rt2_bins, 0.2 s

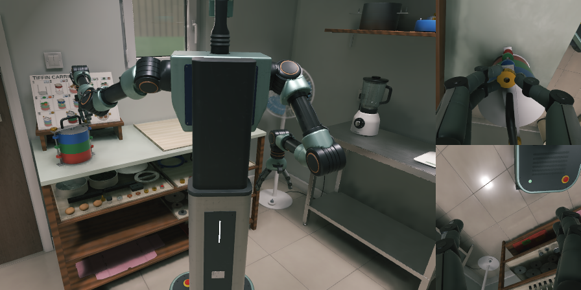R 162 -267 794, 0 0 -100, 0 100 0, 126, tips 0 -75 146, 12 74 147, -12 74 147. L 503 628 993, 0 0 -100, -77 -64 0, 16, tips 0 17 144, 12 -16 146, -12 -17 145. Base. Camera -982 80 1465, 92 -7 -38, -7 -100 3

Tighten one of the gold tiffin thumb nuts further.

0 128 128 128 128 128 128 0 128 128 128 128 128 128 128 128 128 128 128 128 128 128 128 222 128 142 134 128 116 132 128 117 132 128 128 128
